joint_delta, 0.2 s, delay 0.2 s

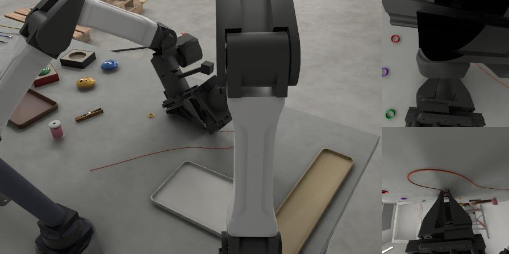R joints 24 15 119 16 61 -44, 401 -84 14, 21 62 -76, -96 26 -5, 12. L joints 30 49 74 52 52 98, 411 -58 17, -23 -57 -79, -92 39 -1, 17. Camera -245 -390 576, 69 39 -61, 46 -89 -5

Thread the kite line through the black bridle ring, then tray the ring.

R488461514540507500519 L500500500500500500498
